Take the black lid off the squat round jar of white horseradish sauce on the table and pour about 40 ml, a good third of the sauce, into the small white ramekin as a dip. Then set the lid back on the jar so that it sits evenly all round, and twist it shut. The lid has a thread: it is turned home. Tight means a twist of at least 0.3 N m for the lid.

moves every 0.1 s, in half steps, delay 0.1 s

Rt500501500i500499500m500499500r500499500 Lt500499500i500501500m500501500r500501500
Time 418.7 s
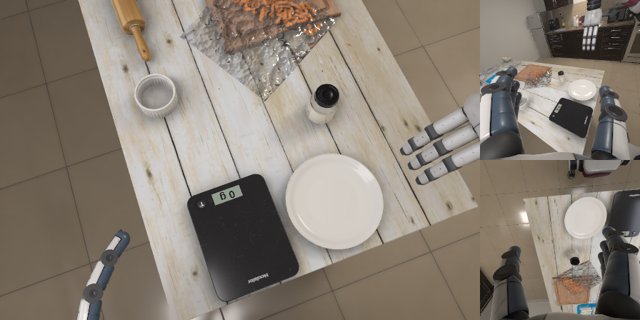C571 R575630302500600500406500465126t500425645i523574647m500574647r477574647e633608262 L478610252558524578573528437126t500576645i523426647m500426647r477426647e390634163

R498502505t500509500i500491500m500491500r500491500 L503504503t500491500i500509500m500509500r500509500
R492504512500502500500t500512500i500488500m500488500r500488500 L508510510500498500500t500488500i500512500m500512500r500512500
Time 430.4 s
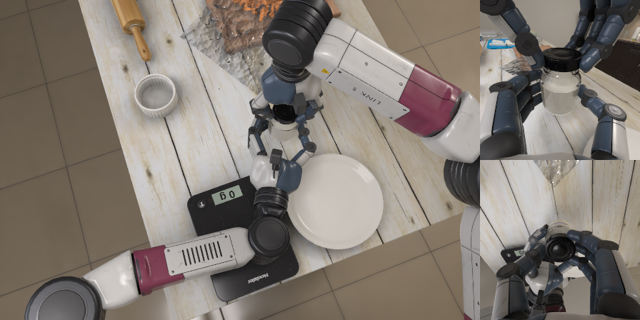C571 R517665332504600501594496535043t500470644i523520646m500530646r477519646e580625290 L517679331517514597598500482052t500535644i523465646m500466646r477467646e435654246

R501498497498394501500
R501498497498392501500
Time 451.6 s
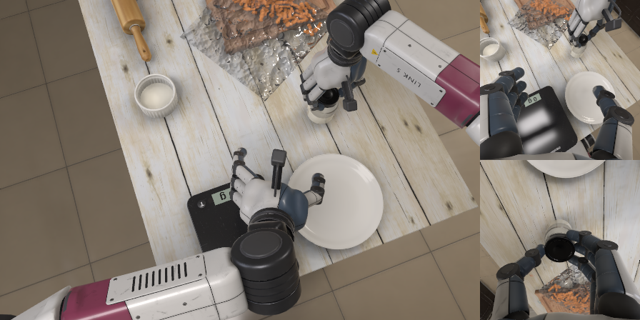C571 R541683350500600499402500480043t500469645i523519646m500529646r477519646e591621288 L512656299513571569598500482110t500565645i523437646m500437646r477438647e430618231

hold
R500500500t500517496i500492498m500490498r500492498
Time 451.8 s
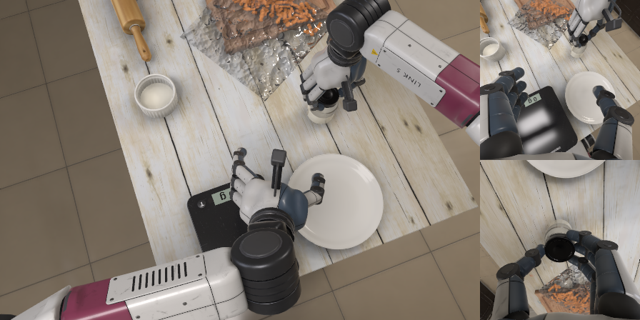C571 R541683350500600499402500480043t500469645i523519646m500529646r477519646e591621288 L512656299513571569598500482110t500565645i523437646m500437646r477438647e430618231

R500502500t500499500i500499500m500499500r500499500
Rt500499500i500501500m500501500r500502500
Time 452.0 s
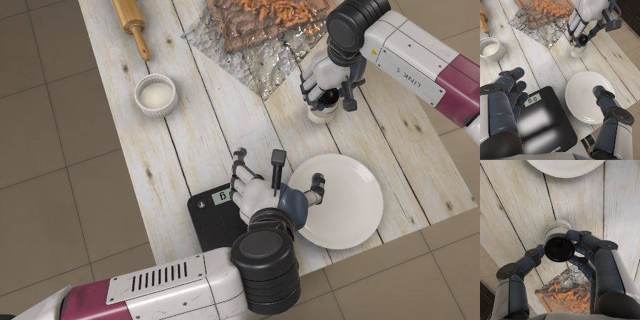C571 R541683350500600499402500480044t500468645i523519646m500530646r477519646e591621288 L512656299513571569598500482110t500565645i523437646m500437646r477438647e430618231

R500500500t500498500i500503500m500503500r500503500
R500496500t500497500i500504500m500504500r500504500
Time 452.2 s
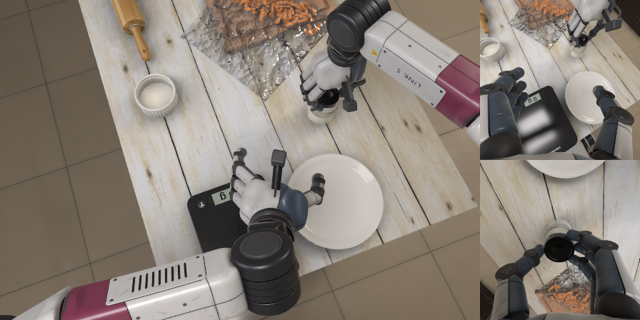C571 R541683350500600499402500480047t500466645i523520646m500531646r477520646e591621288 L512656299513571569598500482110t500565645i523437646m500437646r477438647e430618231

R500492500t500493500i500513500m500508500r500513500
R500488500t500482499i500527499m500516500r500527499
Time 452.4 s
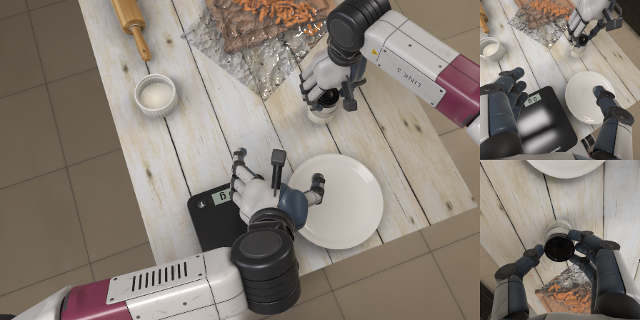C571 R541683350500600499402500480050t500465645i523523647m500533646r477522646e591621288 L512656299513571569598500482110t500565645i523437646m500437646r477438647e430618231

R500482500t500477500i500531500m500523501r500530500
R499466498t500477500i500528500m500523500r500527500
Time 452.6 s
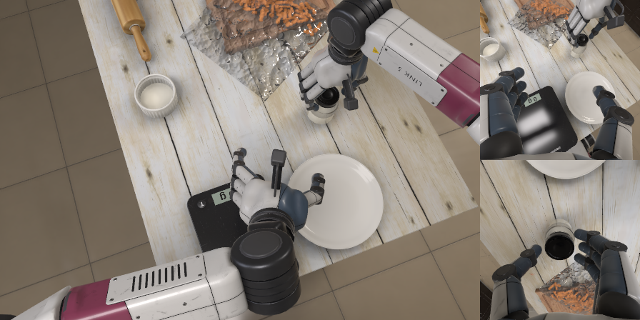C571 R541681350500600499402500480067t500457645i523537647m500541646r477537647e591621288 L512656299513571569598500482110t500565645i523437646m500437646r477438647e430618231

R500454496502500499500t500487500i500516500m500514500
R502452493510494503500m500505500
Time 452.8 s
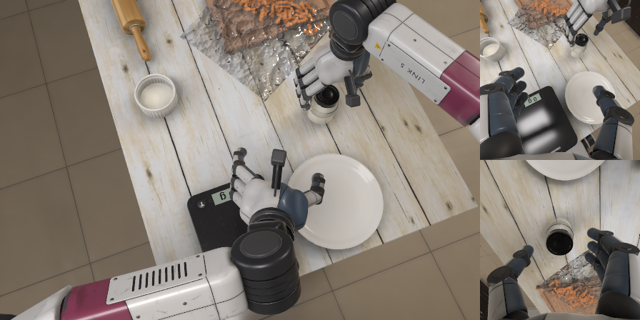C571 R541679350500600499402500480089t500446645i523551647m500553647r477550647e590620287 L512656299513571569598500482110t500565645i523437646m500437646r477438647e430618231

R505456490519486505500
R506464489524480506500m500499500
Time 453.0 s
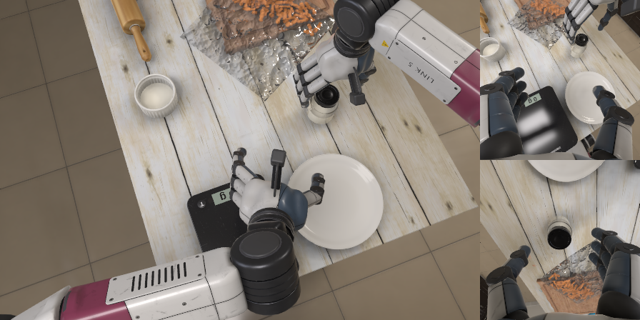C571 R541672349499600504403500477100t500441645i523558647m500559647r477557647e592617286 L512656299513571569598500482110t500565645i523437646m500437646r477438647e430618231

R506470487526480505500
R505474485526480505500
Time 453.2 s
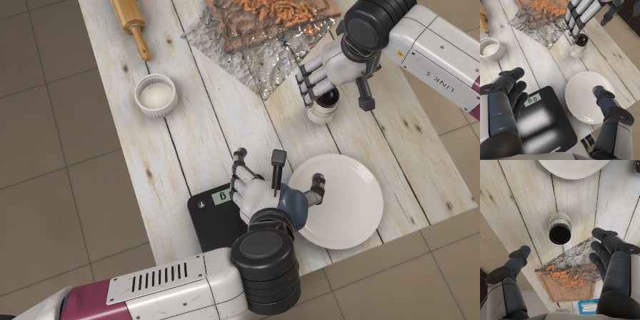C571 R542668348496599514405500470099t500441645i523558647m500558647r477558647e597613283 L512656299513571569598500482110t500565645i523437646m500437646r477438647e430618231

R505476485527480504500
R506476483527480502500
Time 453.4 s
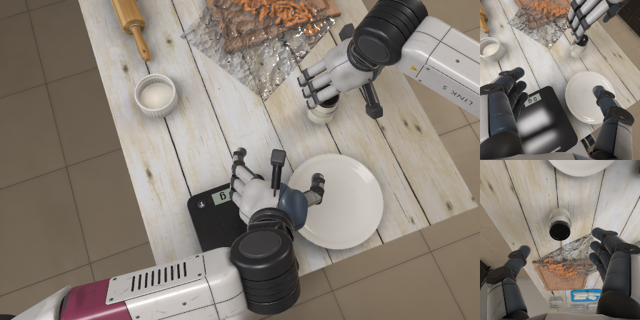C571 R542666346493597523407502463099t500441645i523558647m500558647r477558647e603610280 L512656299513571569598500482110t500565645i523437646m500437646r477438647e430618231

R507476480527480502500
R507476478527482502500e558498473
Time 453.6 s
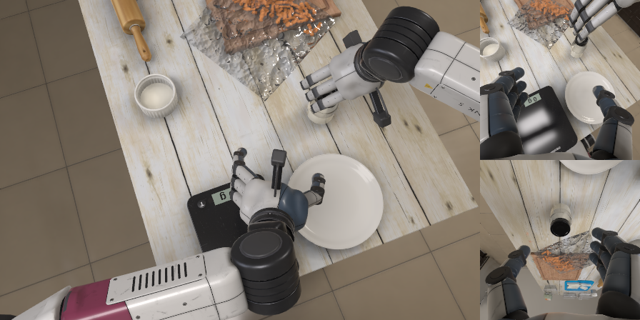C571 R543664345491595530409505458099t500441645i523558647m500558647r477558647e609608277 L512656299513571569598500482110t500565645i523437646m500437646r477438647e430618231

R507478474528482500500e558510479
R508476471528482500500e557516482
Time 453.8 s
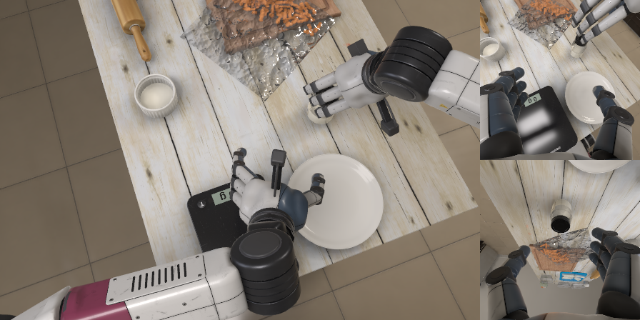C571 R543661342487590541413510451099t500441645i523558647m500558647r477558647e615608274 L512656299513571569598500482110t500565645i523437646m500437646r477438647e430618231

R511474468525484499500e556522485
R512474465523486498500e550522485 Le499506503
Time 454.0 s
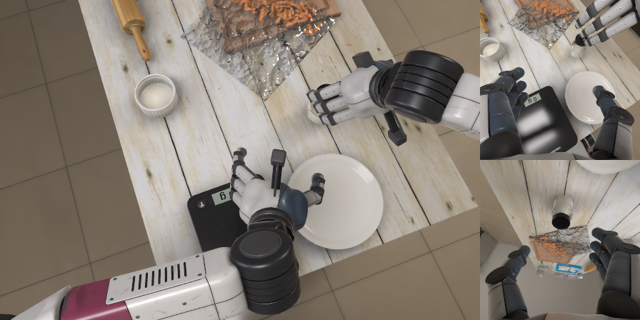C571 R544658339484586549417515447099t500441645i523558647m500558647r477558647e621610272 L512656299513571569598500482110t500565645i523437646m500437646r477438647e430618231

R510480466519490499500e541522488
R506486476513492499500e528518494
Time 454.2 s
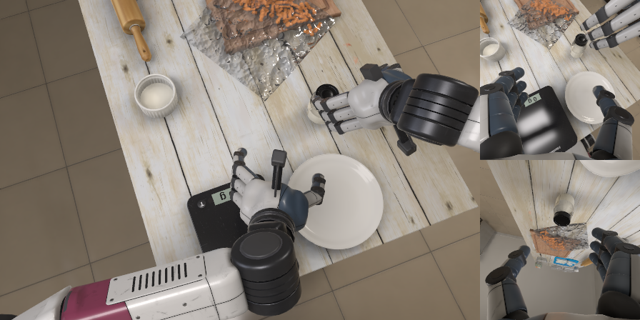C571 R545656336483582554419520445099t500441645i523558647m500558647r477558647e627612270 L512656299513571570598500482110t500565645i523437646m500437646r477438647e430619232

R504490483506496500500e518514497
R503494490e506506500
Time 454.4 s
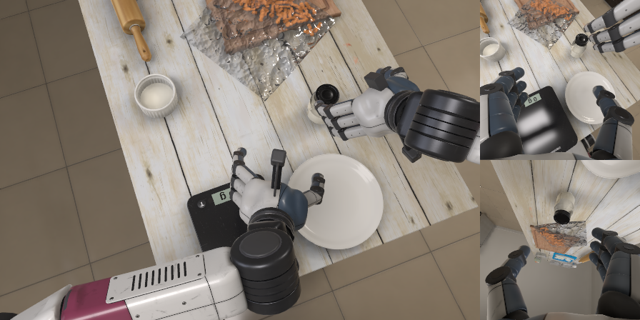C571 R546654333481579558421523443099t500441645i523558647m500558647r477558647e630614269 L512656299513571569598500482110t500565645i523437646m500437646r477438647e430619232

Re503504501
hold
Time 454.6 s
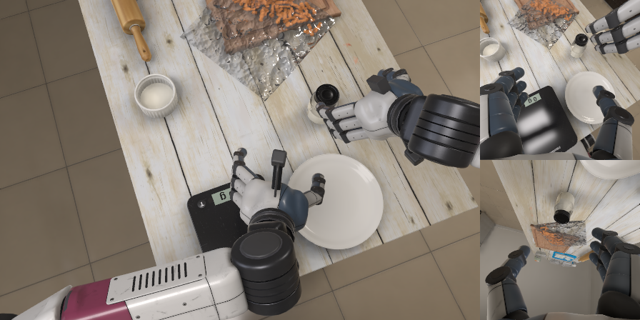C571 R546653332481579559421523443099t500441645i523558647m500558647r477558647e631615269 L512656299513571570598500482110t500565645i523437646m500437646r477438647e430619232

hold
R502500499
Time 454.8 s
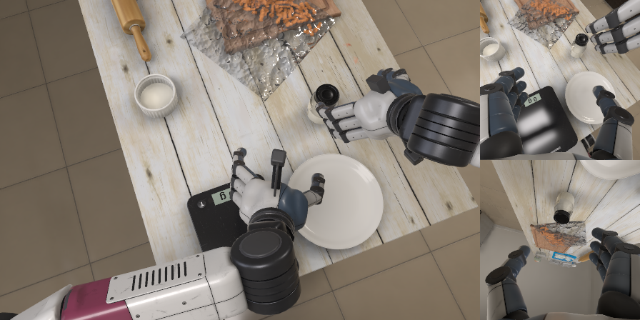C571 R546653333481579559421523443099t500441645i523558647m500558647r477558647e631615269 L512656299513571569598500482110t500565645i523437646m500437646r477438647e430619232

hold
hold
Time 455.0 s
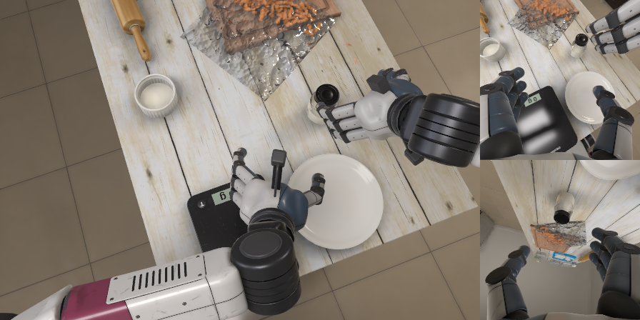C571 R547653332481579559421523443099t500441645i523558647m500558647r477558647e631615269 L512656299513571570598500482110t500565645i523437646m500437646r477438647e430619232

hold
hold
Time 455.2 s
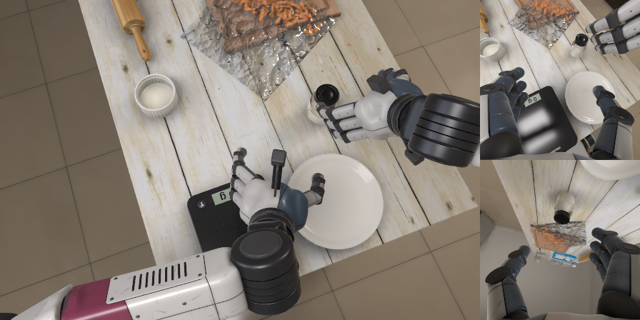C571 R547653332481579559421523443099t500441645i523558647m500558647r477558647e631615269 L512656299513571569598500482110t500565645i523437646m500437646r477438647e430619232

hold
hold
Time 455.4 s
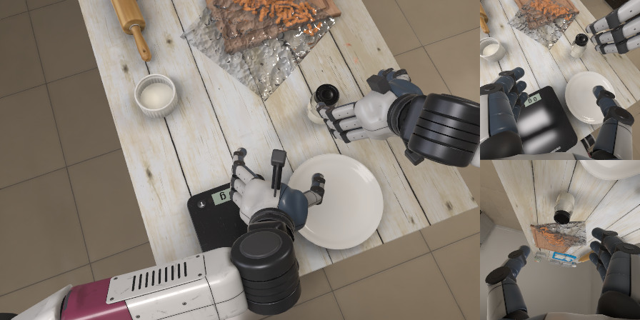C571 R547653332481579559421523443099t500441645i523558647m500558647r477558647e631615269 L512656299513571569598500482110t500565645i523437646m500437646r477438647e430619232

hold
hold
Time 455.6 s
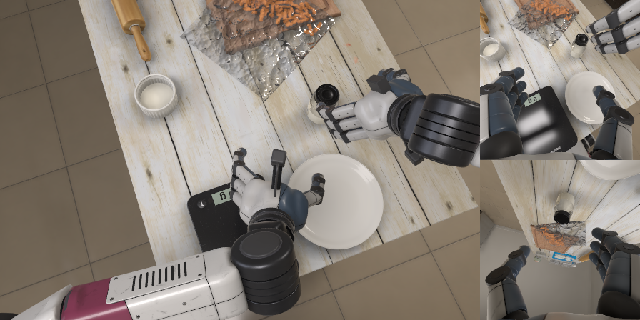C571 R547653332481579559421523443099t500441645i523558647m500558647r477558647e631615269 L512656299513571569598500482110t500565645i523437646m500437646r477438647e430619232

hold
hold
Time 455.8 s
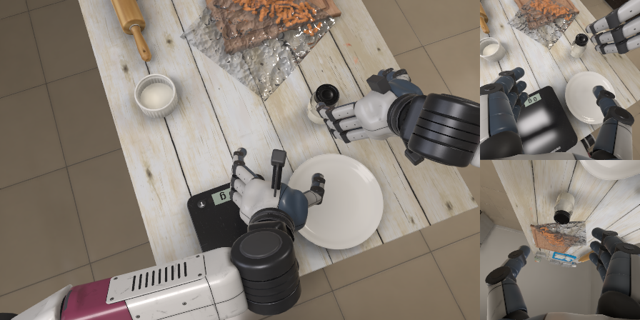C571 R547653332481579559421523443099t500441645i523558647m500558647r477558647e631615269 L512656299513571569598500482110t500565645i523437646m500437646r477438647e430619232

hold
hold
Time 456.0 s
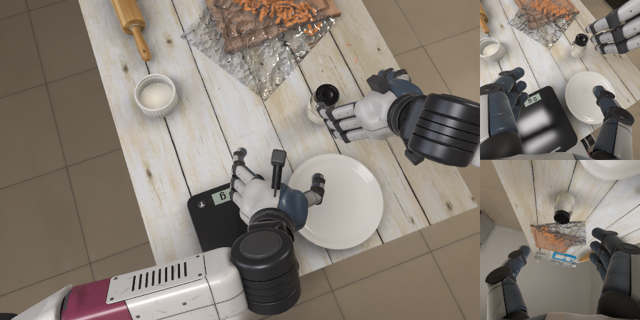C571 R547653332481579559421523443099t500441645i523558647m500558647r477558647e631615269 L512656299513571569598500482110t500565645i523437646m500437646r477438647e430619232

done
